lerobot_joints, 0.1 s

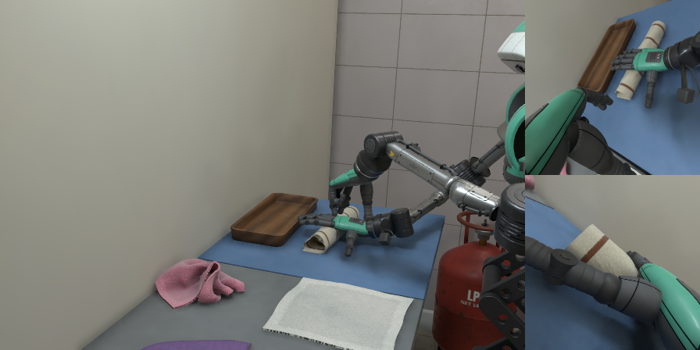R joints 46 15 -78 87 -32 -66 87, 558 55 -26, 58 1 -82, 81 7 58, 96, tips 123 8 35, 26 143 96, 4 153 102, -18 145 98, -40 123 85. L joints 23 74 -12 125 80 -65 -1, 444 248 145, 0 0 -100, -78 63 0, 96, tips 15 12 123, 23 -106 124, 7 -106 125, -10 -40 66, -21 -39 59. Torso joints 236. Base. Camera 168 1478 584, 36 -89 -26, -92 -38 2
{"right_j1.pos": 46.2, "right_j2.pos": 14.7, "right_j3.pos": -78.5, "right_j4.pos": 87.3, "right_j5.pos": -32.3, "right_j6.pos": -66.3, "right_j7.pos": 86.8, "right_grip.pos": 100, "right_thumb_x.pos": 123.3, "right_thumb_y.pos": 7.9, "right_thumb_z.pos": 34.9, "right_index_x.pos": 26.3, "right_index_y.pos": 143.5, "right_index_z.pos": 96.4, "right_middle_x.pos": 4.1, "right_middle_y.pos": 153.5, "right_middle_z.pos": 101.6, "right_ring_x.pos": -17.7, "right_ring_y.pos": 144.6, "right_ring_z.pos": 97.7, "right_little_x.pos": -39.9, "right_little_y.pos": 122.6, "right_little_z.pos": 85.4, "left_j1.pos": 23.5, "left_j2.pos": 73.6, "left_j3.pos": -12.5, "left_j4.pos": 124.8, "left_j5.pos": 80.1, "left_j6.pos": -65.1, "left_j7.pos": -1.4, "left_grip.pos": 100, "left_thumb_x.pos": 15.4, "left_thumb_y.pos": 12.3, "left_thumb_z.pos": 123.0, "left_index_x.pos": 23.2, "left_index_y.pos": -106.2, "left_index_z.pos": 124.0, "left_middle_x.pos": 6.5, "left_middle_y.pos": -106.4, "left_middle_z.pos": 125.5, "left_ring_x.pos": -9.6, "left_ring_y.pos": -40.1, "left_ring_z.pos": 65.8, "left_little_x.pos": -21.4, "left_little_y.pos": -39.1, "left_little_z.pos": 59.2, "t1.pos": 236.1, "forward.pos": 0.0, "left.pos": 0.0, "turn_left.pos": 0.0}

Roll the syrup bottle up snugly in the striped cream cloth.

{"right_j1.pos": 46.3, "right_j2.pos": 14.5, "right_j3.pos": -78.2, "right_j4.pos": 86.1, "right_j5.pos": -32.3, "right_j6.pos": -65.1, "right_j7.pos": 87.5, "right_grip.pos": 100, "right_thumb_x.pos": 123.3, "right_thumb_y.pos": 7.7, "right_thumb_z.pos": 35.3, "right_index_x.pos": 26.7, "right_index_y.pos": 142.8, "right_index_z.pos": 96.8, "right_middle_x.pos": 4.6, "right_middle_y.pos": 152.8, "right_middle_z.pos": 102.5, "right_ring_x.pos": -17.7, "right_ring_y.pos": 144.6, "right_ring_z.pos": 97.7, "right_little_x.pos": -39.2, "right_little_y.pos": 121.7, "right_little_z.pos": 86.4, "left_j1.pos": 23.7, "left_j2.pos": 73.4, "left_j3.pos": -12.6, "left_j4.pos": 124.6, "left_j5.pos": 80.1, "left_j6.pos": -65.2, "left_j7.pos": -1.5, "left_grip.pos": 100, "left_thumb_x.pos": 15.5, "left_thumb_y.pos": 12.7, "left_thumb_z.pos": 123.2, "left_index_x.pos": 23.3, "left_index_y.pos": -106.3, "left_index_z.pos": 124.0, "left_middle_x.pos": 6.6, "left_middle_y.pos": -106.7, "left_middle_z.pos": 125.4, "left_ring_x.pos": -9.6, "left_ring_y.pos": -40.6, "left_ring_z.pos": 66.0, "left_little_x.pos": -21.6, "left_little_y.pos": -39.2, "left_little_z.pos": 59.0, "t1.pos": 235.9, "forward.pos": 0.1, "left.pos": 0.0, "turn_left.pos": 0.0}
